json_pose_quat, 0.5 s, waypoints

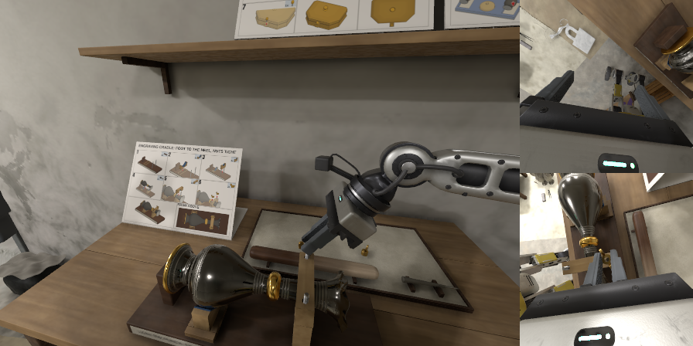R 420 -168 187, 23 53 -82, 91 -40 0, 16. L 380 300 308, 0 0 -100, 0 -100 0, 110. Base. Camera 131 -17 463, 90 -17 -39, -19 -98 0
{"right": {"position": [0.420, -0.168, 0.187], "rotation": [0.165, -0.799, -0.520, -0.253], "gripper": 0.016}, "left": {"position": [0.380, 0.300, 0.308], "rotation": [0.001, 1.000, 0.001, 0.000], "gripper": 0.110}, "base": [0.000, 0.000, 0.000]}

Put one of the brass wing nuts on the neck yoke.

{"right": {"position": [0.420, -0.168, 0.177], "gripper": 0.000}}
